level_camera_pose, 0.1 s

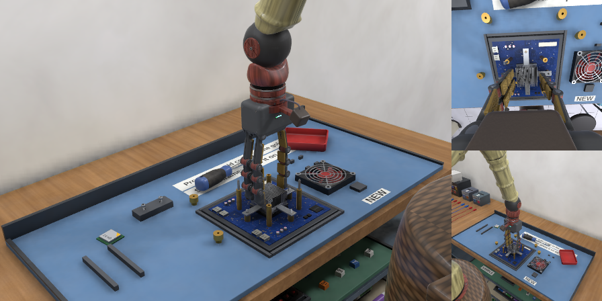R 60 520 916, 0 100 0, 75 0 66, 61. Camera 596, -2 43 90, 100 4 0
R515630479500600500575500566061

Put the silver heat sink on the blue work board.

R515632479500600500575500566061
